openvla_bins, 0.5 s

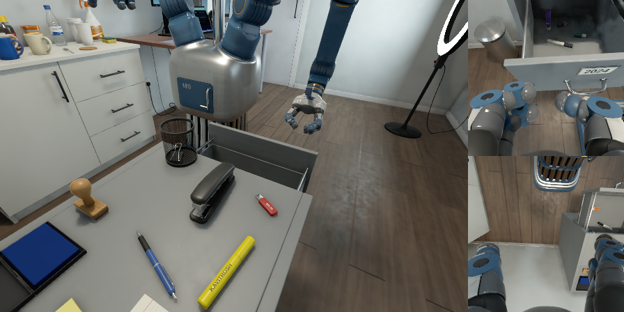R -349 -431 584, -3 81 58, 88 30 -38, 115, tips 0 -72 116, 15 70 117, -15 70 117. L 225 -98 708, -37 92 -10, -87 -31 38, 20, tips 0 22 108, 15 -21 109, -15 -20 110. Camera 569, 3 -81 -58

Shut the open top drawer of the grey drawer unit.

128 128 128 128 128 128 255 128 128 128 128 128 128 128 128 128 122 182 155 128 128 128 45 128 128 128 128 128 128 128 128 128
